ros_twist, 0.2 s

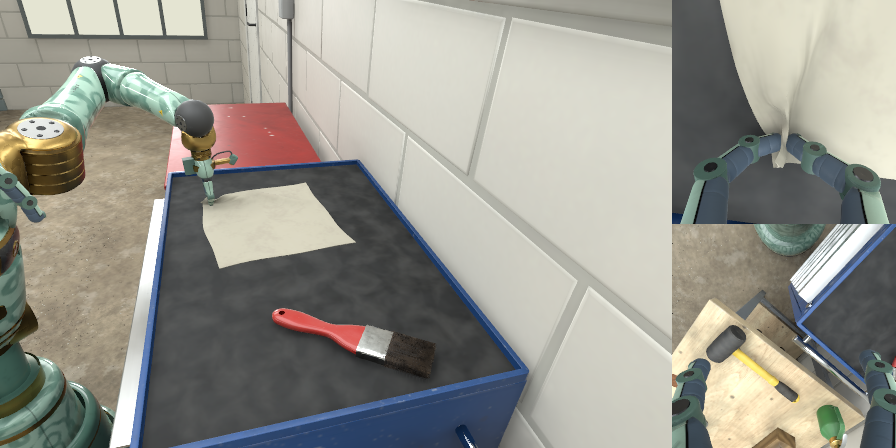R 383 -58 258, 0 0 -100, 0 100 0, 83, tips 0 -50 96, 0 49 97. L 135 398 7, 4 4 -100, 80 -60 1, 0, tips 0 6 93, 0 -5 93. Camera 712 -141 425, -40 75 -52, 87 49 4

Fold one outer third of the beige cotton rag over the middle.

right_twist: {linear: {x: 0.000, y: 0.002, z: -0.001}, angular: {x: 0.00, y: 0.00, z: 0.00}}
right_gripper: {position: 0.083}
right_thumb: {thumb_x: 0.000, thumb_y: 0.000, thumb_z: 0.000}
right_index: {index_x: 0.000, index_y: 0.000, index_z: 0.000}
left_twist: {linear: {x: 0.004, y: -0.005, z: 0.026}, angular: {x: 0.00, y: 0.00, z: 0.00}}
left_gripper: {position: 0.000}
left_thumb: {thumb_x: 0.000, thumb_y: 0.000, thumb_z: 0.000}
left_index: {index_x: 0.000, index_y: 0.005, index_z: 0.004}
